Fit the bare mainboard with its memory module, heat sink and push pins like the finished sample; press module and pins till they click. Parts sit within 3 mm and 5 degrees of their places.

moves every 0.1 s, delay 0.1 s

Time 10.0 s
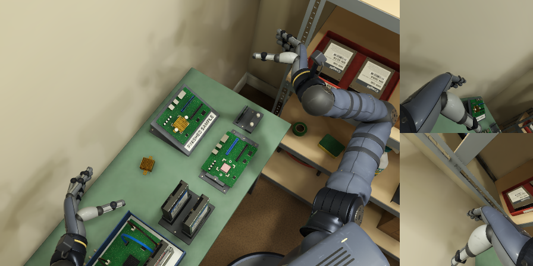C564 R547705413421520558562518577096t515488623i521606624m504606625r487607622l472604602e628742379 L443724321564531570574500432096t515512623i521394624m504394625r487393622l472396602e452759210

hold
R500498500 L500498500
R500493500e500493500 L500493500e500493500
R500486500e500485500 L500486500e500485500
R500479499e500480500 L500479499e500479500
R501474499e499476501 L500474499e499476501
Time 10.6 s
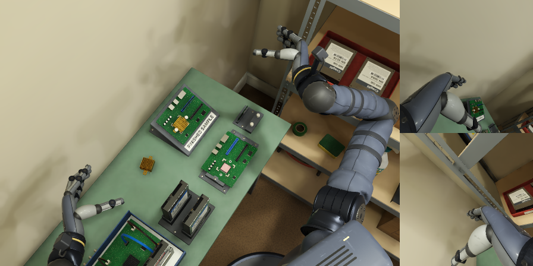C564 R547700413421520558562518577096t515488623i521606624m504606625r487607622l472604602e628739379 L443720321564531570574500432096t515512623i521394624m504394625r487393622l472396602e452756210

R500474500e499476501 L500474500e499477501
R500478500e499479501 L500478500e500479501
R500480500e500480500 L500480500e500480500
R500480500e500480500 L500481500e500480500
R500480500e500480500 L500480500e500480500
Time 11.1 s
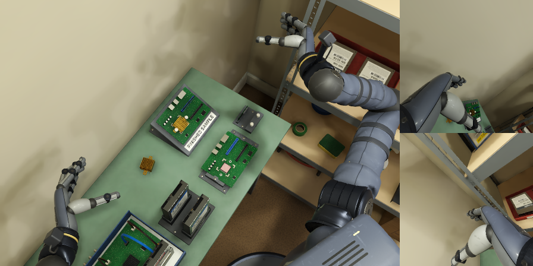C564 R547688413421520558562518577096t515488623i521606624m504606625r487607622l472604602e628727380 L443707321564531570574499432096t515512623i521394624m504394625r487393622l472396602e452744211

R500480500e500481500 L500480500e500480499
R500481500e500481500 L500481500e500481499
R500481499e500481500 L500481499e500482500
R500482499e500482500 L500482499e500482500
R500483500e501483499 L500483500e501482500
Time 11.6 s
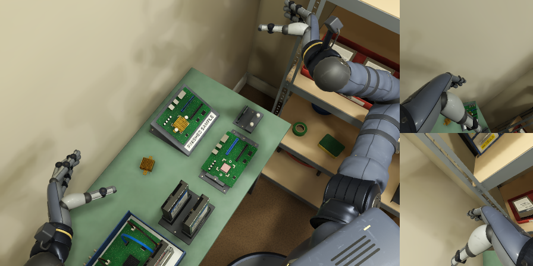C564 R547677413421520558562518577096t515488623i521606624m504606625r487607622l472604602e628716380 L443697321564531570574500432096t515512623i521394624m504394625r487393622l472396602e452733210

R500487500e503485498 L500487500e502484498
R500493500e503490498 L501493500
Re502497499
hold
hold
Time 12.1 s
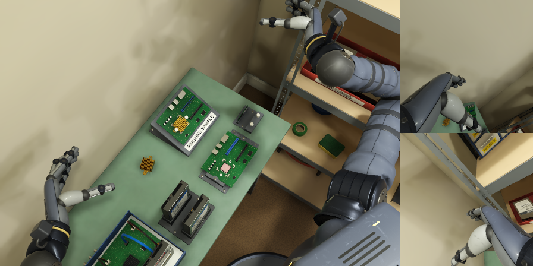C564 R547673413421520558562518577096t515488623i521606624m504606625r487607622l472604602e629710379 L443693321564531570574500432096t515512623i521394624m504394625r487393622l472396602e452727210

hold
hold
hold
Ri501500500m501500500r500484501l500495502
Ri502500500r500456492l502471507
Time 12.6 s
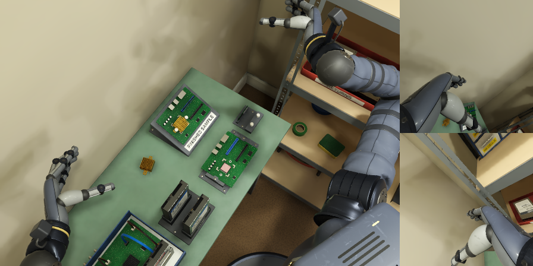C564 R547673413421520558562518577096t515488623i521606624m504606625r487606622l472604602e629710379 L443693321564531570574500432096t515512623i521394624m504394625r487393622l472396602e452727210

Rm502500500r502437465l506442492
Ri502500500r503451448l507441464
Rr502477456l505465455
Rl501491465
Rr500500495l500500488
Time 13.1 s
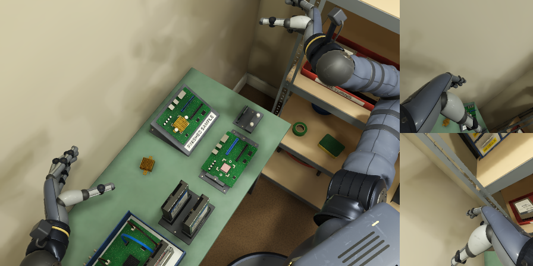C564 R547673413421520558562518577096t515488623i524605624m506606625r490540572l479538569e629710379 L443693321564531570574500432096t515512623i521394624m504394625r487393622l472396602e452727210

R501500500t500502501i500496501m500498500r500501496l501501494
R506503498500498499500t500510501i500486501m500489500
R513506495500495497500t500511501i500486501m500488500
R523511491501491495500t500514501i500489500m500488500r500500499
R532517488501488493500t500512500i500490500m500488500
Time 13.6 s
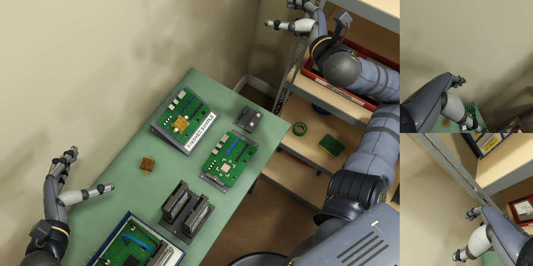C564 R551675412419523554558516580081t515498624i524592626m506596625r490540566l479539560e630714377 L443693321564531570574500432096t515512623i521394624m504394625r487393622l472396602e452727210

R536522487501486491500t500513500i500489500m500488500
R535524488501485490500t500512500i500489500m500488500
R532525489501484490500t500512500i500489500m500488500
R529526490502484490500t500510500i500488500m500488500 L499500500
R526526491502485489500t500509500i500487500m500488500
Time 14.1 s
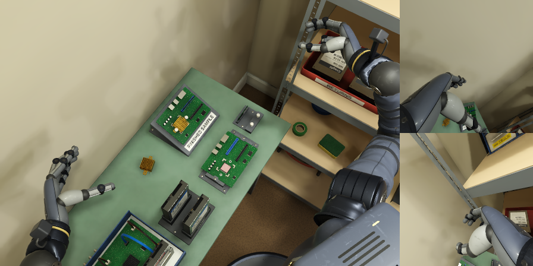C564 R569688404412536532536506593046t515516625i524576626m506578625r490540566l479539559e636740363 L443692321564531570574500432096t515512623i521394624m504394625r487393622l472396602e452727210

R524527492502485489500t500509500i500487500m500488500
R521528493502485489500t500510500i500493500m500489500e503520475
R517529494502485489500t500510500i500496500m500495500
R514529495502485489500t500504500m500497500
R511530496503485488500t500502500i500499500
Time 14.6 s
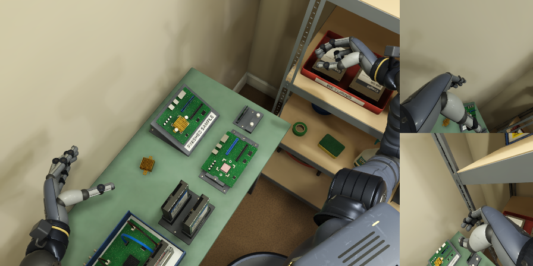C564 R581705399416554507506497600017t515530625i524562626m506563626r490540566l479539559e636755347 L443692321564531570574500432096t515512623i521394624m504394625r487393622l472396602e452727210

R508531498503486488500t500505499i499496499m500496499r500500499
R505532499503486488500t500502500i500499500m500499500r501500500
R501533500504486488500r501500500
R498534501504486488500r500500501
R495534502504486488500i500501500r499500500
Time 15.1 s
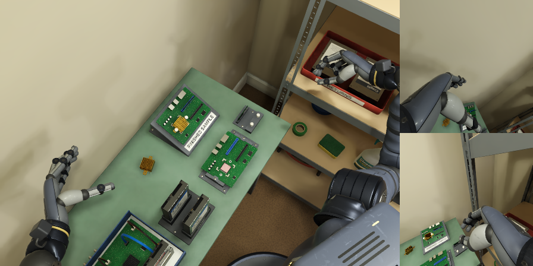C564 R583722398429570492481492598013t515532625i524560626m506561625r491540566l479539559e637759341 L443692321564531570574500432096t515512623i521394624m504394625r487393622l472396602e452727210

R492534503504487488500
R488535504505487488500
R485537506505487488500
R482537507506487488500
R479537508506487488500
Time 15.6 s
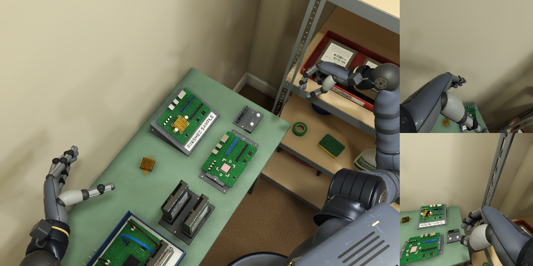C564 R578742400450585483456492589014t515532625i524561626m506561625r490540566l479539559e637761337 L443692321564531570574500432096t515512623i521394624m504394625r487393622l472396602e452727210

R475538509507488488500
R472539510507488488500
R469539511507488488500
R466539512508489489500
R464538513508489489500
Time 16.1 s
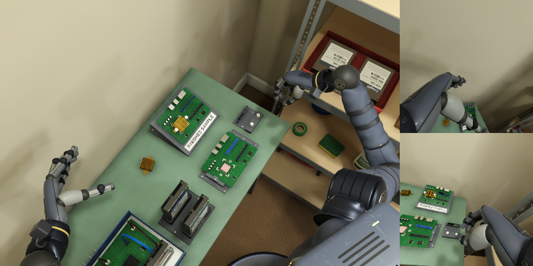C564 R564763406474595484434495575014t515532625i524561626m506561626r490540566l479539559e636760341 L443692321564531570574500432096t515512623i521394624m504394625r487393622l472396602e452727210

R463537513508490490500
R462536514508491490500
R461534514509491491500
R466528512508492493500
R473522510506494495500
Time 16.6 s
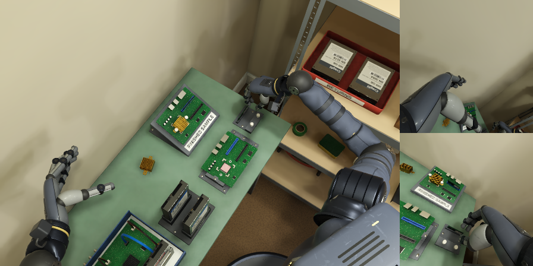C564 R545783413495600495420499560014t515532625i524561626m506561626r490540566l479539559e629757353 L443692321564531570574500432096t515512623i521394624m504394625r487393622l472396602e452727210

R482514507504497497500
R490506504502499499500
R496501501501500500500
hold
hold
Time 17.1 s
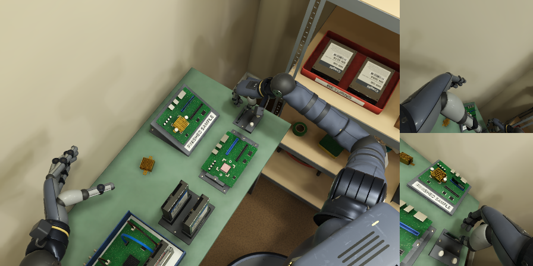C564 R539789416500600500418500557014t515532625i524561626m506561626r490540566l479539559e623757359 L443692321564531570574500432096t515512623i521394624m504394625r487393622l472396602e452727210

hold
hold
R501508501
R503518503
R504528504
R504532504
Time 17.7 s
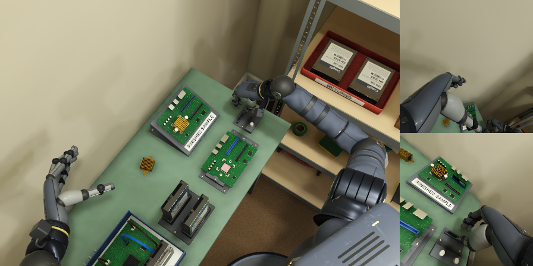C564 R539794417500600500418500557014t515532625i524561626m506561626r490540566l479539559e623758357 L443692321564531570574500432096t515512623i521394624m504394625r487393622l472396602e452727210

R502528502
R500519500
R500510500
R500505500
R500502500
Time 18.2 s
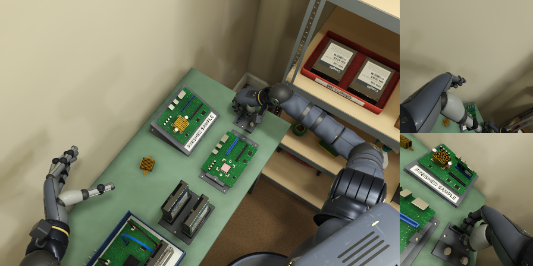C564 R540805418500600500418500557014t515532625i524561626m506561626r490540566l479539559e622761354 L443692321564531570574500432096t515512623i521394624m504394625r487393622l472396602e452727210

hold
hold
Rt500505500i500495500m500495500
Rt500506500i500494500
Rt500506500i500494500m500494500
Rt500506500i500493500m500494500
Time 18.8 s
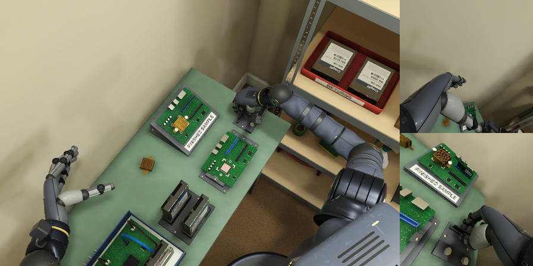C564 R540805418500600500418500557008t515535625i524558626m506558626r490540566l479539559e622761354 L443692321564531570574500432096t515512623i521394624m504394625r487393622l472396602e452727210

Rt500505500m500494500
Rt500503499i500498499m500499499
Rt500508497i499497498m500498498r500500499l500500499
Rt501513495i498495497m500496497r500500497l500500497
Rt501514495i498493497m500494497
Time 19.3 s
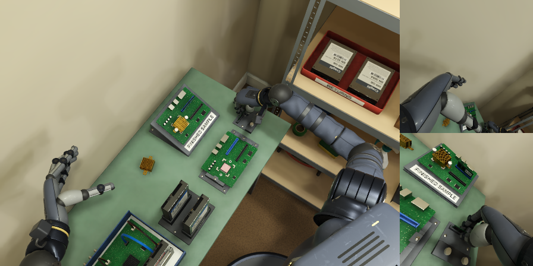C564 R540805418500600500418500557001t515539625i524554626m506554626r490540566l479539559e622761354 L443692321564531570574500432096t515512623i521394624m504394625r487393622l472396602e452727210

R500499500i498492497m500493497r500500497
R500495500r500500497l501501498
R500489500l501501498
R500484499r500500497l501501498
R500481498r500500497l500500498
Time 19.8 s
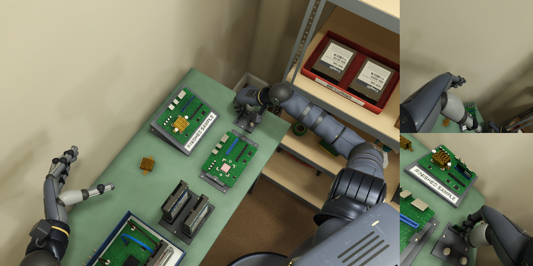C564 R540803418500600500418500557000t515540624i524554626m507554625r490540561l479540555e622760355 L443692321564531570574500432096t515512623i521394624m504394625r487393622l472396602e452727210

R498480493
R496482488t502513495r500501497l500500498
R496488488
R498494493
R499499497r500501499l500501499
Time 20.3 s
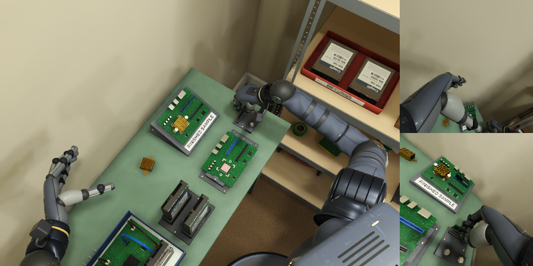C564 R539794413500600500418500557000t515540624i524553626m507554625r490541558l479541552e624759356 L443692321564531570574500432096t515512623i521394624m504394625r487393622l472396602e452727210

R500500499499500500500
hold
Rr500501499
hold
hold
R497500493501500500500
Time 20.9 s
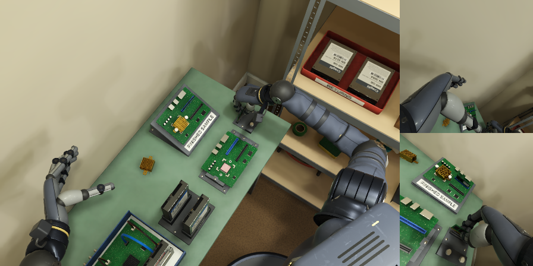C564 R539794413500600500418500557000t515540624i524553626m507554625r490542556l478542551e624759356 L443692321564531570574500432096t515512623i521394624m504394625r487393622l472396602e452727210

R494500483
R490500470502501500500
R487500460503501499500
R485500454504500499500
R485501453504500499500
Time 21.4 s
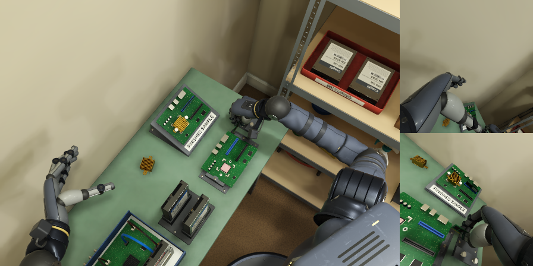C564 R534794399501600504418499558000t515540624i524553626m507554625r490542556l478542551e624762351 L443692321564531570574500432096t515512623i521394624m504394625r487393622l472396602e452727210

R488504461503500500500m499493496r499501500
R491506472
R495507485500500500500
R498506495
hold
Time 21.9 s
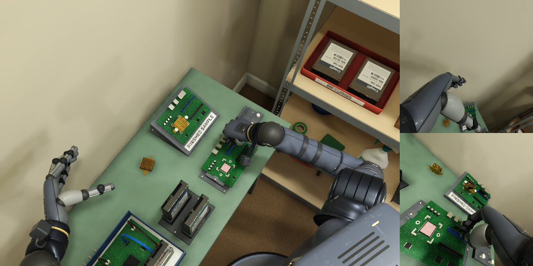C564 R529796384501600508418496558000t515540624i524553626m507553625r490543556l478542551e623768343 L443692321564531570574500432096t515512623i521394624m504394625r487393622l472396602e452727210

R500501500
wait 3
R501503500
R501506501501500499500
R501506501
R500505501500500500500
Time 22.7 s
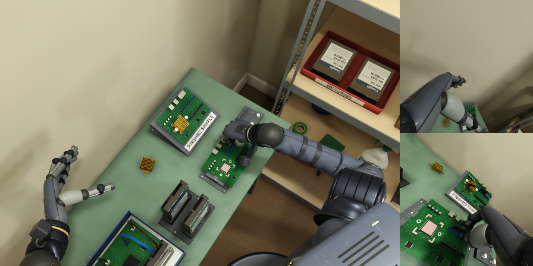C564 R529798384502600508418497558000t515540624i524553626m507553625r490543556l478542551e623768342 L443692321564531570574500432096t515512623i521394624m504394625r487393622l472396602e452727210

R500504500498500502500
R501503500497500503500
R501502501497501502500
R501503502497501502500
hold
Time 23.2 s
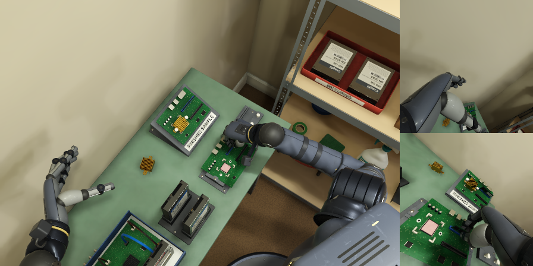C564 R529800384499600505419497558000t515540624i524553626m507554625r490543556l478542551e624768341 L443692321564531570574500432096t515512623i521394624m504394625r487393622l472396602e452727210

R501500500499500501500
hold
R500500500
Rt503516494m498492496
R500502500t504525489i497488495m498488493
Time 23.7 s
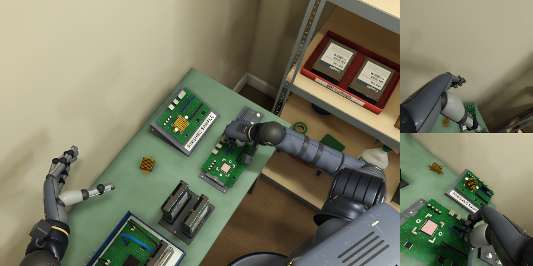C564 R529801384497600502419496558000t515540624i524553626m507554625r490543556l478542551e624768341 L443692321564531570574500432096t515512623i521394624m504394625r487393622l472396602e452727210

R500504500t505528487i497487494m498486492
R501506500i497487494m500487493
R501508500
R500510500499500499500
R500511499m496486493
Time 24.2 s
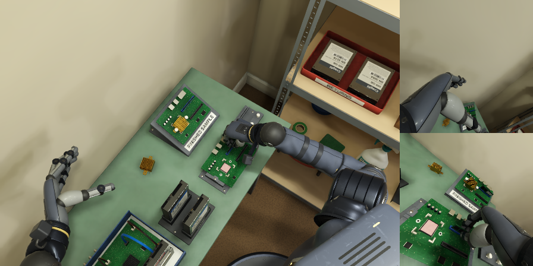C564 R529801384497600503419495558000t516540624i524553625m509553624r490543556l478542551e624768340 L443692321564531570574500432096t515512623i521394624m504394625r487393622l472396602e452727210

R501511499
hold
Rt503527487i496486494m501488493
hold
hold
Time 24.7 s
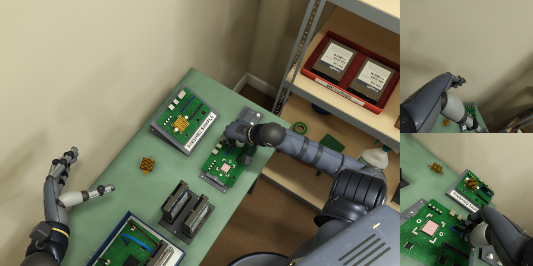C564 R529801384497600503419496558000t515540624i524552625m507553624r490543556l478542551e624768340 L443692320564531570574500432096t515512623i521394624m504394625r487393622l472396602e452727210

R501507500
R500503500
R500500500
R500497500
R500497499
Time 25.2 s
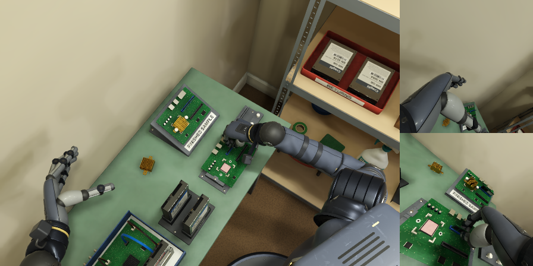C564 R529801384498600502419497558000t516540624i525553625m509553624r490543556l478542551e624768341 L443693321564531570574500432096t515512623i521394624m504394625r487393622l472396602e452727210

R500497499
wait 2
Rt501514495i498493497m497493497
Rt500501500i500499500m500499500
Rt500499500i500502500m501501500
Rt500498500i500503500m501503499
Rt500497499i500504499m501504499
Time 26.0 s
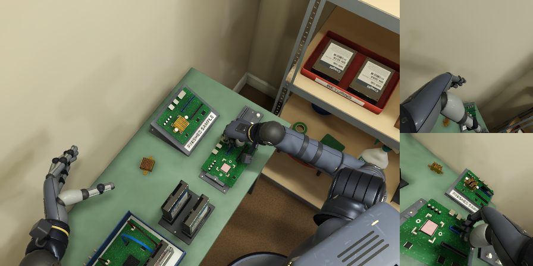C564 R529800384498600502419497558002t516538625i525555626m510555625r490543556l478542551e624768341 L443692321564531570574500432096t515512623i521394624m504394625r487393622l472396602e452727210

Rt500494500i500507500m500507500r500499502l500499501
Ri499505500m499505501r500499504l500498504
Rt499497500r500499503l500499503
Rt499499500m498501500r500499506l501499505
Rm498500500l501499504
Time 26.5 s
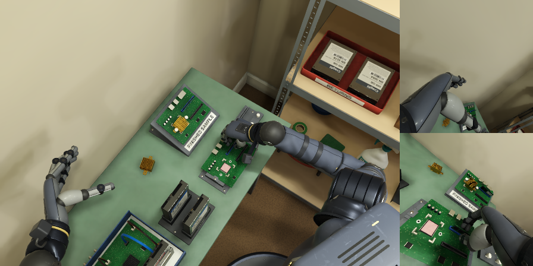C564 R529800384498600502419497558013t516533624i524561625m509561625r490542559l478540554e624768341 L443692321564531570574500432096t515512623i521394624m504394625r487393622l472396602e452727210

Rm498500500r500499505l501499504
hold
hold
R500498500r500500501l500500501 L500498500
R500491500e499493498 L500491500e500491500
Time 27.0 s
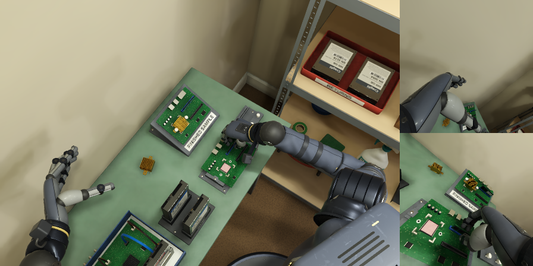C564 R529800384498600502419497558014t515532624i524561625m506561625r490540565l479539559e624768341 L443692321564531570574500432096t515512623i521394624m504394625r487393622l472396602e452727210

R500482500e499484498 L500482500e500482500
R500477500e499478499 L501476499e500477500
R501475500e500477501 L501475499e500476500
R500476500e500478501 L500476500e499477500
R500481500e500480499 L499481500e500480500
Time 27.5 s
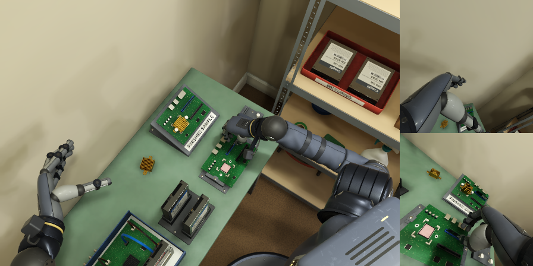C564 R529791384498600502419497558014t515532624i524561625m506561625r490540566l478539560e624760341 L443683321564531570574500432096t515512623i521394624m504394625r487393622l472396602e452718210

R500489500e500484498 L500489500e501487499
hold
L500500500
hold
hold
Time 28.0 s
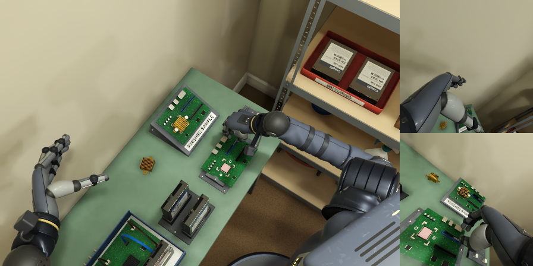C564 R529785384498600502419497558014t515532624i524561625m506561625r490540566l478539560e624753341 L443678321564531570574500432096t515512623i521394624m504394625r487393622l472396602e452712210

hold
R498491499
R494484498500499500500t500496500i500504500m500504500
R482484496500497500500t500487500i500513500m500512500
R469489494500496499500t500480500i500520500m500520500
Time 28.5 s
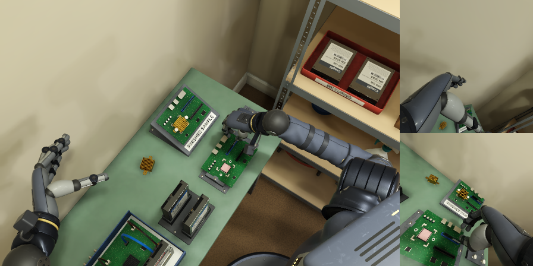C564 R528782384498600502419497558015t515532624i524562625m506562625r490540566l478539560e623753342 L443677321564531570574500432096t515512623i521394624m504394625r487393622l472396602e452712210

R457494492500494499500t500482500i500518500m500518500
R450498490500493500500
R448499489500493500500
R448499489499493500500
R448499489499493500500
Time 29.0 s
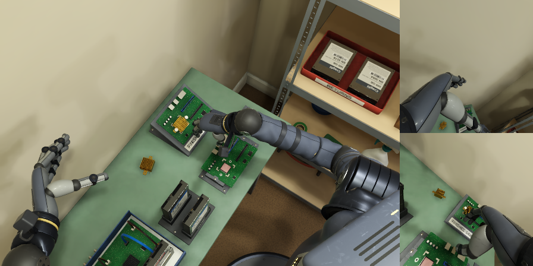C564 R506779379499600502413498549057t515511624i524583625m506583625r490540566l478539560e602757351 L443678321564531570574500432096t515512623i521394624m504394625r487393622l472396602e452712210

R448500489500493500500
R448500489500493500500
R448500489500493500500
R449502489500493500500
R450507489500493500500
